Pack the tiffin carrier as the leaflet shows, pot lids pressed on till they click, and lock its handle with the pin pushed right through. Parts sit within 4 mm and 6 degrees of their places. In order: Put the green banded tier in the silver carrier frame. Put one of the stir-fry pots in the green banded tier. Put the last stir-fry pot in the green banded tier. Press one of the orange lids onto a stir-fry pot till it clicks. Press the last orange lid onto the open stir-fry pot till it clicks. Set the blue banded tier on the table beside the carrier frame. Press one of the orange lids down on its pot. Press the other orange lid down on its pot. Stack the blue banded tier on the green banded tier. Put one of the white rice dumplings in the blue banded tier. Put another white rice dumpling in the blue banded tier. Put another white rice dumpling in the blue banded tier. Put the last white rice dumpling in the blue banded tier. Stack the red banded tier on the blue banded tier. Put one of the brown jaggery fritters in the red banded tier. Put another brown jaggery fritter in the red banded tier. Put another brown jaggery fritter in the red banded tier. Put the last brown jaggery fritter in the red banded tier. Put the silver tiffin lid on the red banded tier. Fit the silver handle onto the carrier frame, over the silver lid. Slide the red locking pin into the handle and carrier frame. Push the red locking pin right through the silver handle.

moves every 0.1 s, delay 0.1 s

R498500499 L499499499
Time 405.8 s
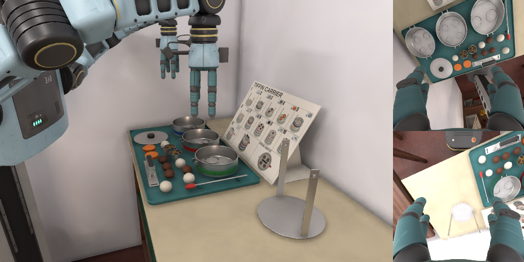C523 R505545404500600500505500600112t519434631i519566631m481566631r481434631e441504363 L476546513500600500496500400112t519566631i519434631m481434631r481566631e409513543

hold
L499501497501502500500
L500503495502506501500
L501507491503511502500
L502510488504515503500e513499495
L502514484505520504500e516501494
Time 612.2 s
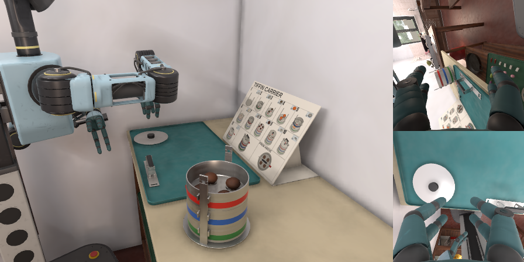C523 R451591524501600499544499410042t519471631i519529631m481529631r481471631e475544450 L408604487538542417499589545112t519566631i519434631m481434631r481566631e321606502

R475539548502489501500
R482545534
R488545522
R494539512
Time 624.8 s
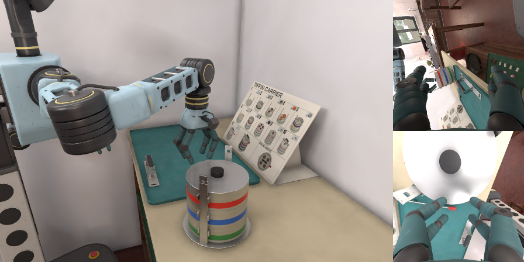C523 R499585418499600498413498450037t519473631i519526631m481525631r481473631e453539359 L408604487538542417499589545112t519566631i519434631m481434631r481566631e322606502

R452505553501509500500t500498501i500505501m500505501r500496501
R452505553501509500500m500505501r500496501
R453505553501509500500
R453507553501508500500i500504501e535504535 Le500499500
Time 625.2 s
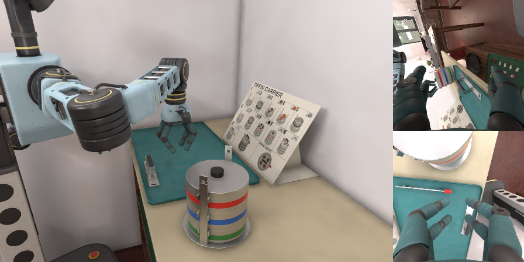C523 R484586435500600498409499459030t519476630i519522630m481521630r481478630e460540364 L408604487538542418499589545112t519566631i519434631m481434631r481566631e322606502

R453510553502508500500
R455515551501508500500
R458522548501507500500
R464529540501505500500
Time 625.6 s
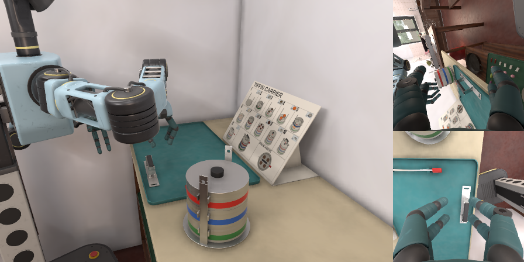C523 R469590452500600499405500468036t519474631i519526631m481526631r481474631e471541377 L408604487538542418499589545112t519566631i519434631m481434631r481566631e322606502

R472534530
R481534520
R488530511
R494522505
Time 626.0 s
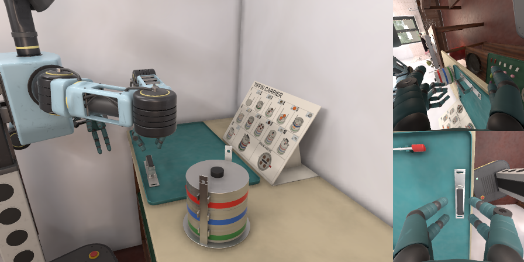C523 R460600463501600499404500472036t519474631i519526631m481526631r481474631e478546390 L408604487538542417499589545112t519566631i519434631m481434631r481566631e322606502

R497513502
hold
hold
hold
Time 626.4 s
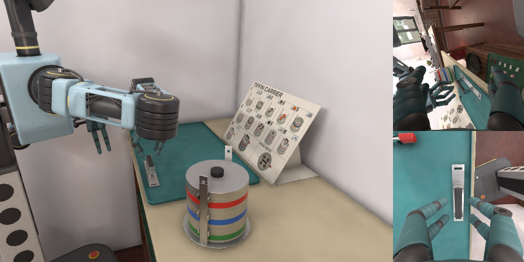C523 R458605464500600500404500472036t519474631i519526631m481526631r481474631e479548391 L408604487538542417499589545112t519566631i519434631m481434631r481566631e321606502

hold
R499509499
R499519499
R499526499500501501500
R499526499
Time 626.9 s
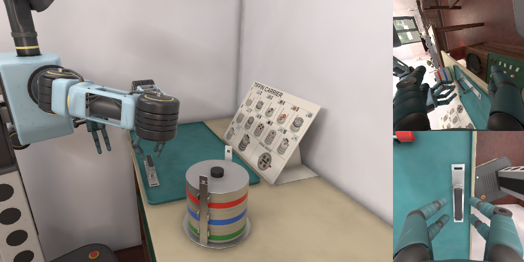C523 R458608464500600500404500472036t519474631i519526631m481526631r481474631e479549391 L408604487538542417499589545112t519566631i519434631m481434631r481566631e322606502

R499521499
R499515500
R499508500
hold
